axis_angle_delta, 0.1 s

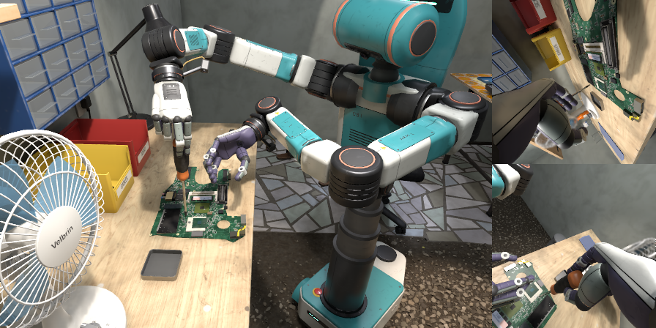R 591 -164 1103, 7 1 -100, 44 90 4, 25, tips 12 25 121, 23 62 123, 7 67 123, -8 28 64, -17 31 57. L 503 -130 1001, 69 64 -34, -63 76 14, 46, tips 15 -17 122, 21 -78 123, 4 -78 123, -13 -78 120, -27 -80 107. Camera 917 402 1455, -57 -63 -53, -74 67 0

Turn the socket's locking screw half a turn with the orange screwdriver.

right position: 0.2 0.2 0.3; rotation: 0.00 0.06 -1.00 12.5; gripper: 1.0; thumb: 0.5 2.0 -0.6; index: -0.1 -1.0 -0.3; middle: -0.1 -1.1 -0.4; ring: 0.0 0.0 -0.1; little: 0.1 0.0 0.1
left position: 0.5 -1.2 1.2; rotation: 0.59 -0.74 -0.31 12.8; gripper: 4.6; thumb: 0.0 0.0 0.0; index: 0.1 0.0 0.0; middle: 0.0 0.0 0.0; ring: 0.0 0.0 0.0; little: 0.0 0.0 0.0
